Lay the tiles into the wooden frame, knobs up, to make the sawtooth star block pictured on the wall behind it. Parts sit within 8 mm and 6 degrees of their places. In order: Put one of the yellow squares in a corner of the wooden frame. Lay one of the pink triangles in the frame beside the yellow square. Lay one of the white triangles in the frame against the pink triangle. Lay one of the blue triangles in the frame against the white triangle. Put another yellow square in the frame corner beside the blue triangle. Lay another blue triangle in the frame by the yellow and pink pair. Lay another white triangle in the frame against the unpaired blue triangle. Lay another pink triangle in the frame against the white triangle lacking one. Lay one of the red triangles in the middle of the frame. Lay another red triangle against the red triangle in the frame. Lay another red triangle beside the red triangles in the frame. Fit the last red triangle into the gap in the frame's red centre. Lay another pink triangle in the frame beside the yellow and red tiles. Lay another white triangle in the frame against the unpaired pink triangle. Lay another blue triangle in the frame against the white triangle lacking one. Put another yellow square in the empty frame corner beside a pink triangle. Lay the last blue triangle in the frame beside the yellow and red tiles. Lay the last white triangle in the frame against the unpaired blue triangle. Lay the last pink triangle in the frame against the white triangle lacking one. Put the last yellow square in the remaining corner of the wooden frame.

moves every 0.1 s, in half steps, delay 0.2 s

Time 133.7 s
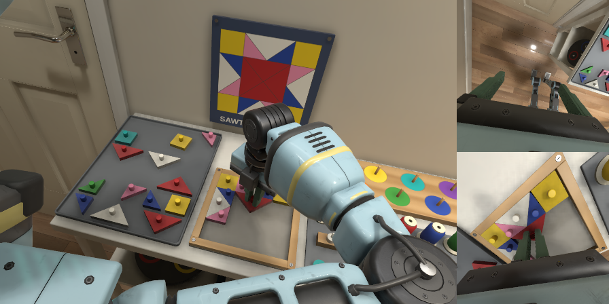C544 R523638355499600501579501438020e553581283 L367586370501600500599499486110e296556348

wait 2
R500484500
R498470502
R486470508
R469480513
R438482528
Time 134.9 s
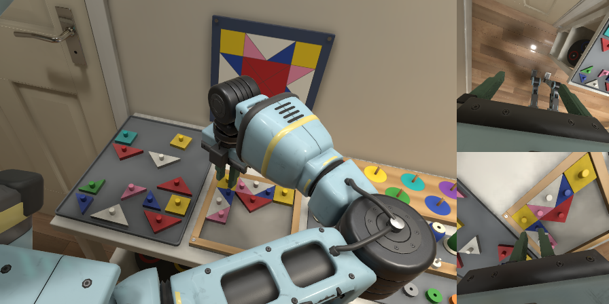C544 R503629364500600501579500438023e547579304 L367586370501600500599499486110e296556348

R401494544e448496580
R401496544e442496577
R401496544e434498576
R401496544e426498575
R401500544e423500568
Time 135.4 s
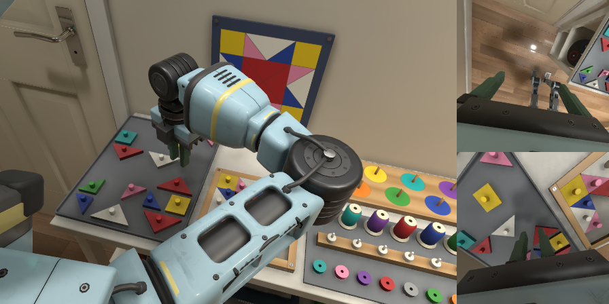C544 R476627376500600500579500438023e531578326 L367586370501600500599499486110e296556348

R403502544e418498563
R412504542e425500550
R423508534e432502539
R445510525
R467512517
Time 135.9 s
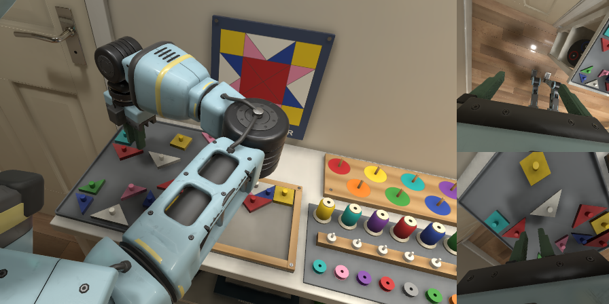C544 R450627388500600500579500438023e510578342 L367586370501600500599499486110e296555348

R486508508
hold
hold
R500512500
R500526500
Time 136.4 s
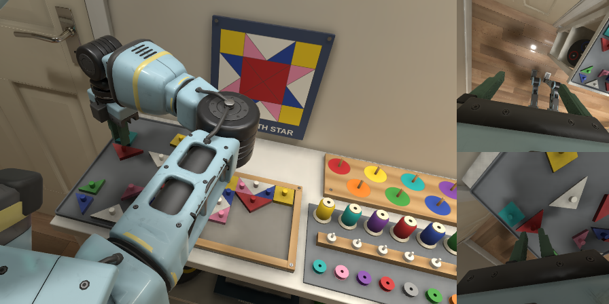C544 R444629391500600501579500438023e506579344 L367586370501600500599499486110e296555348

R500534498
R500532500
R500526500
R500516500
R500506500
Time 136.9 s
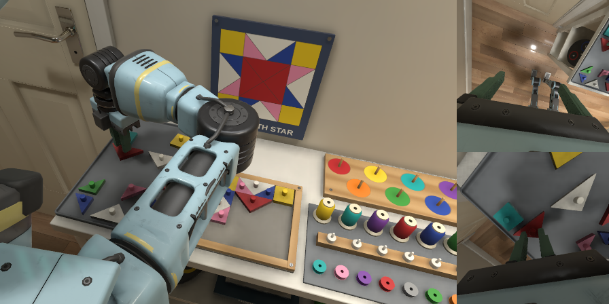C544 R444636391500600501579500438023e506583344 L367586370501600500599499486110e296555348

hold
R500500500500500500477
hold
hold
hold
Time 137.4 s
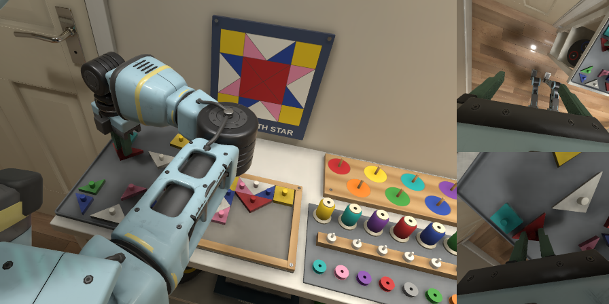C544 R444638391500600501579500438012e506584344 L367586370501600500599499486110e296555348

hold
hold
R500490500
R500478500
R500466500
R502462498
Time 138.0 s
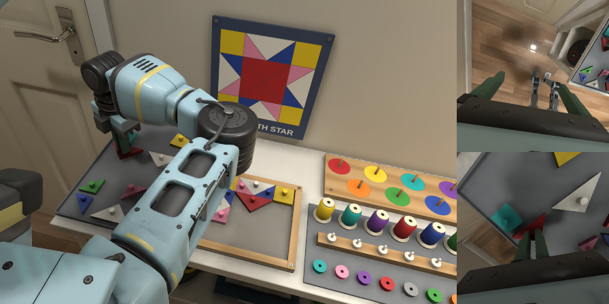C544 R444635391500600501579501438011e506582344 L367586370501600500599499486110e296555348

R513470494500492500500
R529482485500482500500e529484487
R554488469500466500500
R577490454500452500500
R588490448500444500500
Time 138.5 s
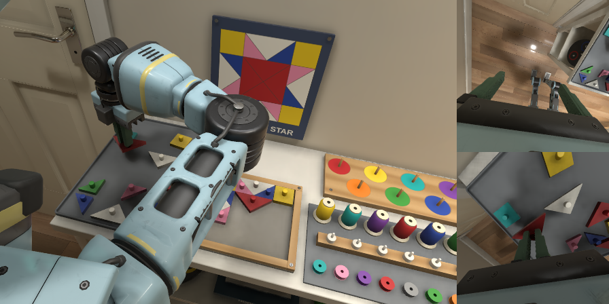C544 R450629387500600501587500450011e513579340 L367586370501600500599499486110e296556348

R590494446498444500500
R588496446498444500500e577498432
R588498446500444500500e571496427
R588498448500444500500e563498426
R588500448500444500500
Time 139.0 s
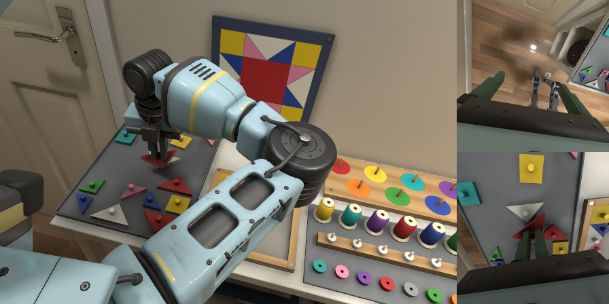C544 R475627373500600501600500501011e534579322 L367586370501600500599499486110e296556348

R588500448500444500500
R590502448500442498500
R588504448500442498500
R588504448500444500500
R581506453500450500500
